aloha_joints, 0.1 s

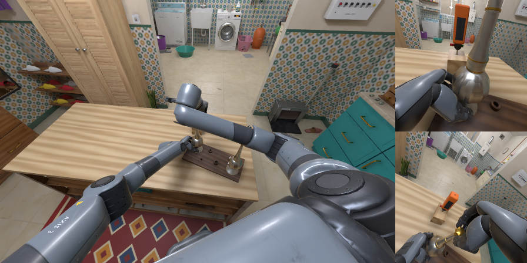R joints 35 40 -41 110 18 -108 91, 579 -204 271, -1 1 -100, 70 -71 -1, 16, tips 17 28 123, 25 62 125, 6 60 125, -14 43 56. L joints 55 -3 -78 34 95 -13 23, 582 -198 27, -25 -64 -73, -95 29 7, 25, tips 22 -18 124, 26 -74 124, 6 -44 69, -13 -42 61. Torso joints 784. Base. Camera 118 -26 740, 61 -24 -75, -37 -93 0
[0.959, -0.060, -1.363, 0.597, 1.659, -0.232, 0.402, 0.26, 0.022, -0.018, 0.124, 0.026, -0.074, 0.124, 0.006, -0.044, 0.069, -0.013, -0.042, 0.061, 0.612, 0.706, -0.712, 1.926, 0.314, -1.888, 1.586, 0.17, 0.017, 0.028, 0.123, 0.025, 0.062, 0.125, 0.006, 0.060, 0.125, -0.014, 0.043, 0.056, 0.784, 0.000, 0.000, 0.000]

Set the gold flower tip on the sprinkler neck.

[0.950, -0.141, -1.236, 0.447, 1.718, -0.296, 0.202, 0.10, 0.018, -0.027, 0.122, 0.026, -0.067, 0.124, 0.006, -0.044, 0.069, -0.013, -0.042, 0.061, 0.541, 0.839, -0.670, 2.016, 0.418, -1.601, 1.265, 0.19, 0.017, 0.026, 0.123, 0.025, 0.062, 0.124, 0.006, 0.060, 0.124, -0.013, 0.043, 0.056, 0.783, 0.000, 0.000, 0.000]
